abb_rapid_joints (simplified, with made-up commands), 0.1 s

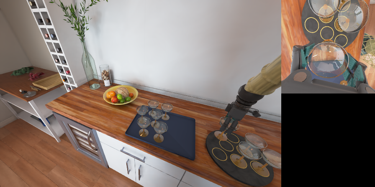R joints 144 -2 -5 107 8 -38 100, 725 -245 187, 0 2 -100, -95 33 1, 88. Torso joints 742. Base. Camera 131 37 695, 75 35 -56, 42 -91 0
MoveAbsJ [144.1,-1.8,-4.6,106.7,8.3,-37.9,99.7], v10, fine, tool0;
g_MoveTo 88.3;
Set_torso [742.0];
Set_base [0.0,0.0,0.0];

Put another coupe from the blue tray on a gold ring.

MoveAbsJ [143.0,-0.9,-8.2,106.1,10.0,-37.4,101.9], v300, fine, tool0;
g_MoveTo 78.8;
